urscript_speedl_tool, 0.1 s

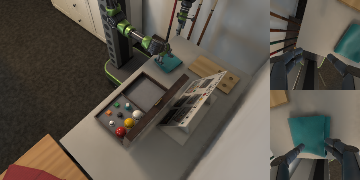R 183 1039 862, 16 97 15, -73 22 -65, 54, tips 0 -37 146, 12 35 146, -12 35 146. L 302 978 1077, 0 100 0, -46 -1 -89, 65, tips 0 42 145, 12 -41 146, -12 -40 147. Base. Camera 1120, -2 86 50, 100 3 0

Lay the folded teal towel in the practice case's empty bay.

speedl(in_tool([-0.003, 0.052, 0.111, 0.03, 0.05, 0.12]), a=5) # right
rq_move(145) # right
set_thumb([0.000, 0.000, 0.000]) # right
set_index([0.000, 0.000, 0.000]) # right
set_middle([0.000, 0.000, 0.000]) # right
speedl(in_tool([0.000, 0.000, 0.000, 0.00, 0.00, 0.00]), a=5) # left
rq_move(122) # left
set_thumb([0.000, 0.000, 0.000]) # left
set_index([0.000, 0.000, 0.000]) # left
set_middle([0.000, 0.000, 0.000]) # left
set_base([0.000, 0.000, 0.00])
